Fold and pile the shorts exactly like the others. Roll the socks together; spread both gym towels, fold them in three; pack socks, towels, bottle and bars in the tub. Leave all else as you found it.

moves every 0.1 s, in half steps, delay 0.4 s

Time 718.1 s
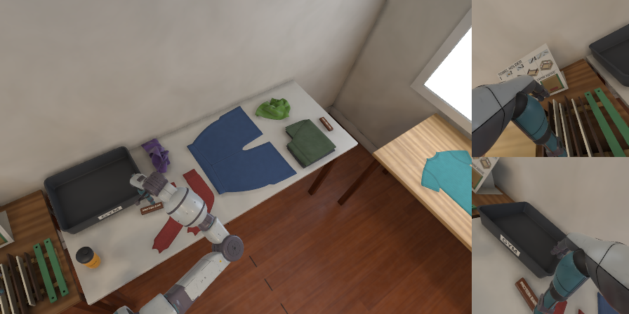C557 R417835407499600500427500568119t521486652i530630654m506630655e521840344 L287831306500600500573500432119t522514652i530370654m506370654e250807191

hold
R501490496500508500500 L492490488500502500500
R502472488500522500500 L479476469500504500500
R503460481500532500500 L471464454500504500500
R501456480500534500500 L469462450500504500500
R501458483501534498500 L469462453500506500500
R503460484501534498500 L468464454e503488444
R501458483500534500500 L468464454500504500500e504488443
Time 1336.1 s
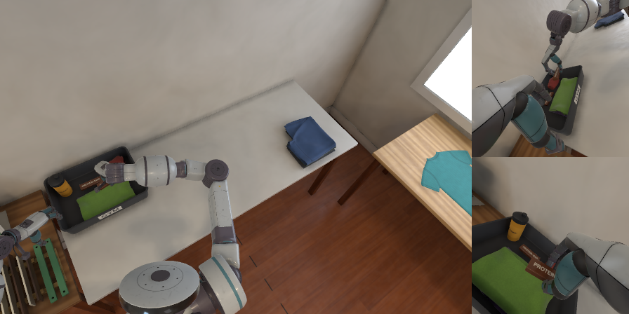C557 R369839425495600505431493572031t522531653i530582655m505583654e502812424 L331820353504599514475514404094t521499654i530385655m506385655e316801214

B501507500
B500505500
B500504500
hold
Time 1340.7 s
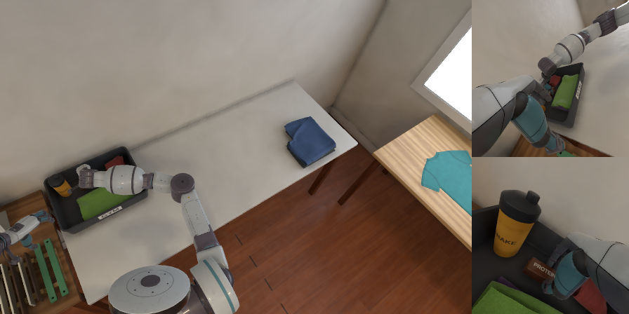C557 R332874441496600506445493583031t521531653i530582655m505583654e465827411 L325820350504599513475514404094t521499654i530385655m506385655e310801210

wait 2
R500502500
R500504500
Rt501512497
hold
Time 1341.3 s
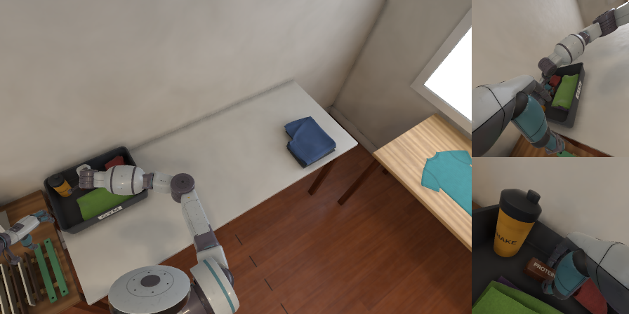C557 R332874441496600506445493583031t521531653i530582655m505583654e465827411 L325820350504599513475514404094t521499654i530385655m506385655e310801210

hold
R500502500t501506499i500496499m500498499
R500500500t500500501i500501500m500500501
Rt500499500m500501500
hold
Rt500500499i500501500m500501500
Rt500499500m500501500
Rt500495500i500505500m500505500
Rt500491501i500509500m500509500
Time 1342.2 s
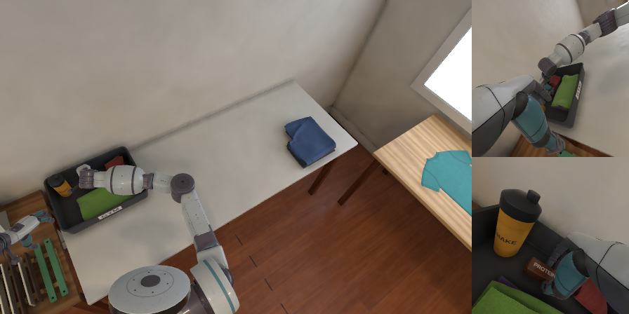C557 R332874441496600506445493583034t521529653i530584655m505584655e465827411 L325820350504599513475514404094t521499654i530385655m506385655e310801210

Rt500492500i500510500m500509500
Rt500496500i500506500
hold
hold
R500492500
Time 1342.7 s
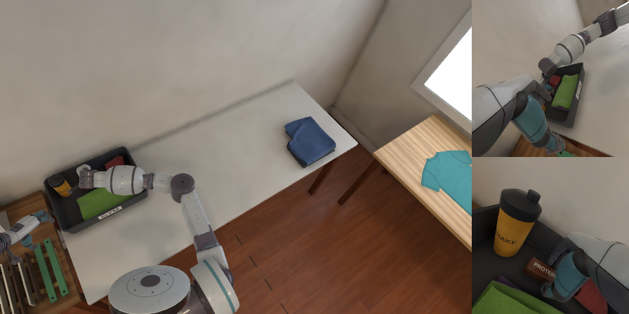C557 R332874441496600506445493583048t521523653i530591655m505591655e465827411 L325820350504599513475514404094t521499654i530385655m506385655e310801210

R501482498
R501466498
R500454500e502472501
R500440500e494462500
R500438500e497462500
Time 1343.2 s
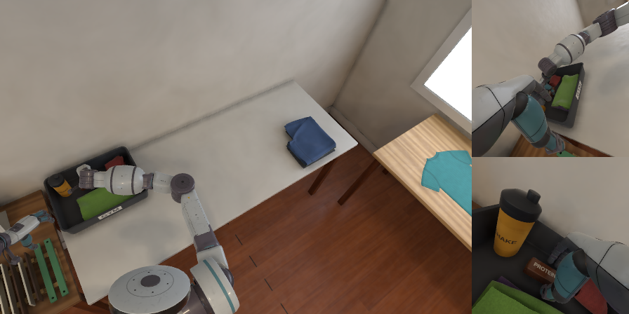C557 R332874441496600506445493583054t521521653i530595655m505595655e465827411 L325820350504599513475514404094t521499654i530385655m506385655e310801210

R498460499e496482499
R500486500e500492500
hold
hold
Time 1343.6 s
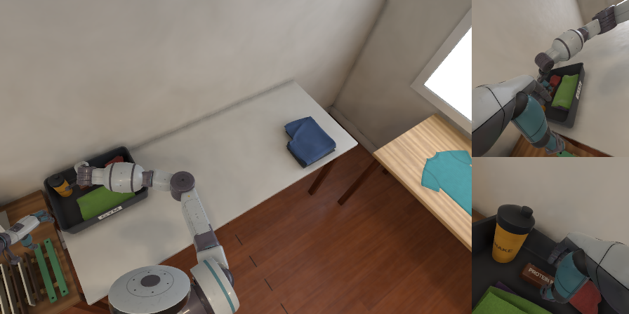C557 R332864441496600506445493583054t521521653i530595655m505595655e465822411 L325820350504599513475514404094t521499654i530385655m506385655e310801210

R507486498t500499500i500501500m500501500
R515472495500498500500t500496500i500504500m500504500
R525454492502496501500t500493500i500508500m500508500
R535444490502494501500t500490500i500510500m500510500
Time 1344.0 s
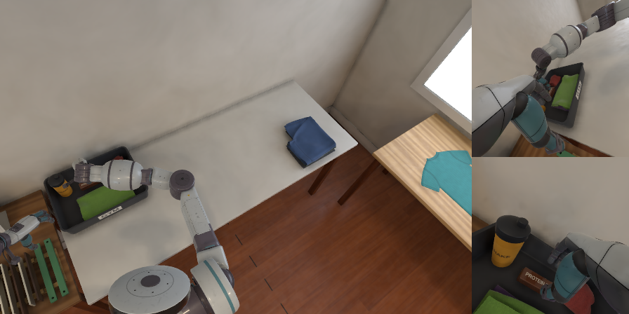C557 R332859441496600506445493583054t521521653i530595655m505595655e465819411 L325820350504599513475514404094t521499654i530385655m506385655e310801210

R546436489500492500500t500489500i500511500m500511500
R556440487500490500500t500488500i500511500m501511500e558474518
R563448488500486500500t500489500i500510500m501510500e572478520
R569458490500484500500e578486519
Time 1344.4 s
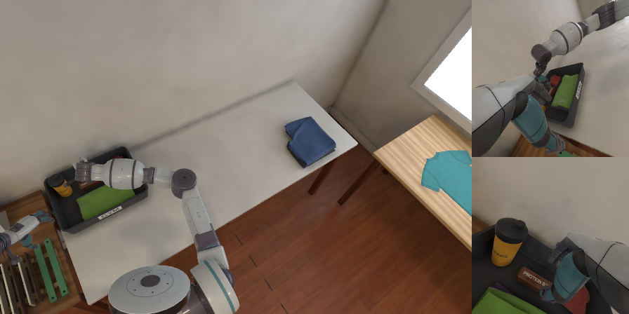C557 R335854440496600507444492582062t521517653i530599655m505599655e468817413 L325820350504599514475514404094t521499654i530385655m506385655e310801210

R576468494497482500500e579494518
R580470495497482500500e589496516
R586474497500482500500e592498513
R592478497500480500500e597502509
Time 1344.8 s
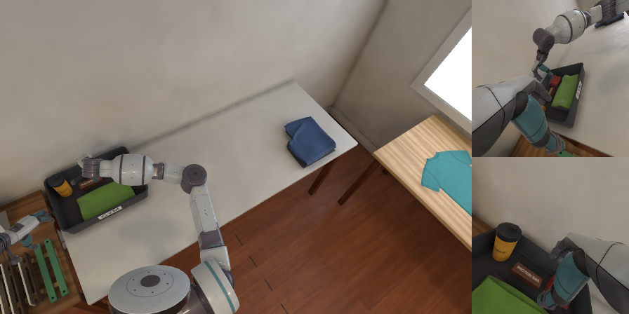C557 R346841437494600508438490578090t521503653i530613655m506613655e480812417 L325820350504599514475514404094t521499654i530385655m506385655e310801210

R595478500497480500500e598504505
R595480500497480500500e602504501
R596484498498480499500
R595486497498480499500
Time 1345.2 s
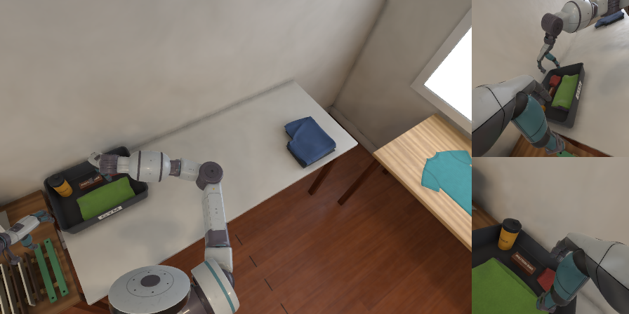C557 R363835436493599508428489569096t521499653i530616655m506616655e499811420 L325820350504599514475514404094t521499654i530385655m506385655e310801210

R593488496497480500500
R592490494497480500500
R590490493499480502500e595500478
R589490492500480500500e592500476
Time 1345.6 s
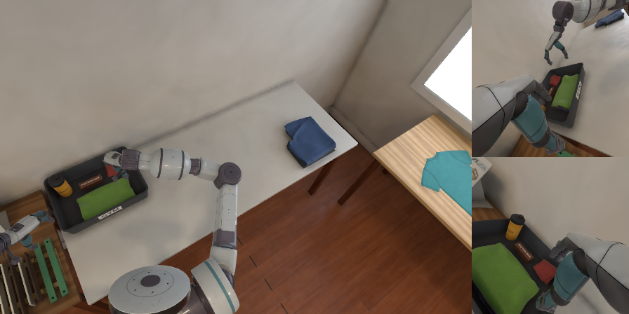C557 R383830436491599507419489557096t521499653i530616655m506616655e521812421 L325820350504599514475514404094t521499654i530385655m506385655e310801210

R590490490500480500500
R591494489497480500500
R592492491497482500500
R590494490497482500500
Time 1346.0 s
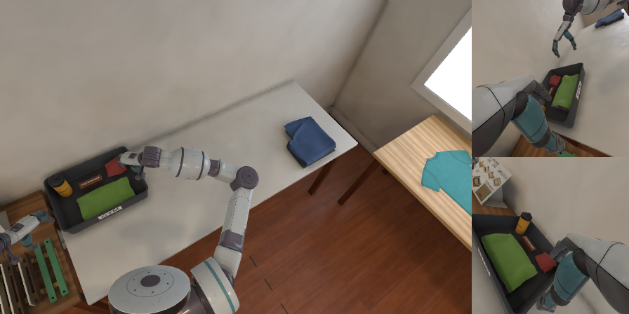C557 R400828434490599506412488546096t521499653i530616655m506616655e541813417 L325820350504599514475514404094t521499654i530385655m506385655e310801210

R582496491499482502500
R572498490499484502500
R553500493497488500500
R537502497498492499500
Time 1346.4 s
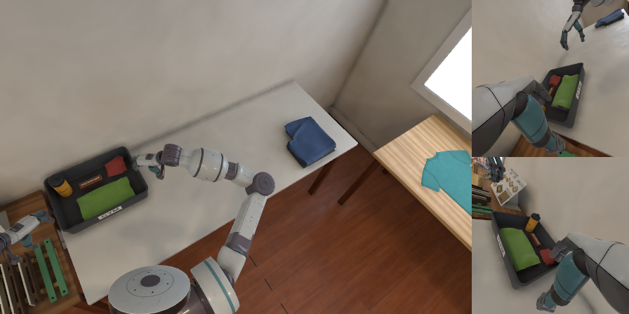C557 R422826432488599505406487532096t521499653i530616655m506616655e560815411 L325820350504599514475514404094t521499654i530385655m506385655e310801210

R518502500498496499500
R506500500
hold
hold
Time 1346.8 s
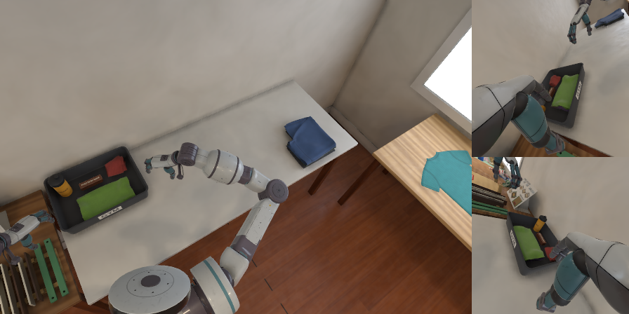C557 R437825430486599504403485521096t521499653i530616655m506616655e574816404 L325820350504599514475514404094t521499654i530385655m506385655e310801210

hold
hold
hold
hold
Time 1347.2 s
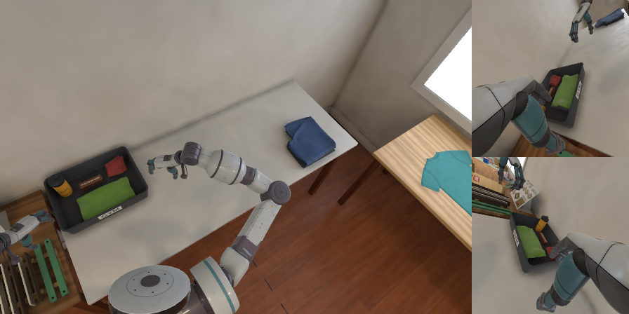C557 R439825430486599503403486519096t521499653i530616655m506616655e576816403 L325820350504599513475514404094t521499654i530385655m506385655e310801210

hold
hold
hold
hold
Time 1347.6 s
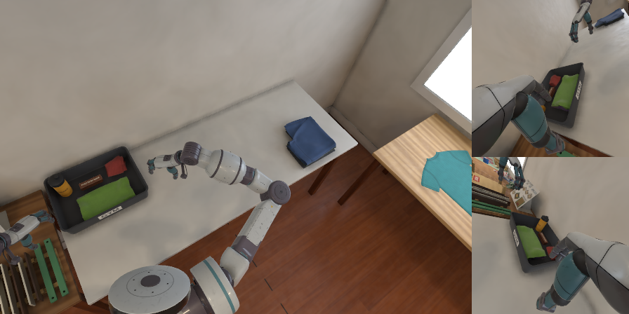C557 R439825430486599503403486519096t521499653i530616655m506616655e576816403 L325820350504599513475514404094t521499654i530385655m506385655e310801210

hold
hold
hold
hold
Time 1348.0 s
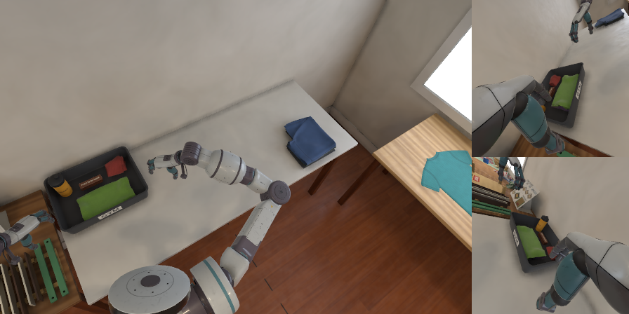C557 R439825430486599503403486519096t521499653i530616655m506616655e576816403 L325820350504599513475514404094t521499654i530385655m506385655e310801210

done
